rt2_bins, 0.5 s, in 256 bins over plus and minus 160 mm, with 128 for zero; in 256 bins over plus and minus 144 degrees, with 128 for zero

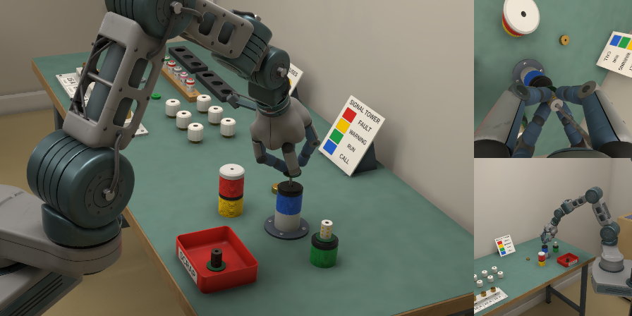R 556 -280 151, 46 -7 -89, 52 -79 33, 14, tips 0 -16 158, 18 0 158, 0 18 159, -17 0 158. Base. Camera -675 -788 852, 79 40 -47, 47 -88 5

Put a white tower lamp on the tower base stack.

0 127 128 109 128 128 128 255 128 128 128 128 129 128 128 128 128 128 128 128 128 128 128
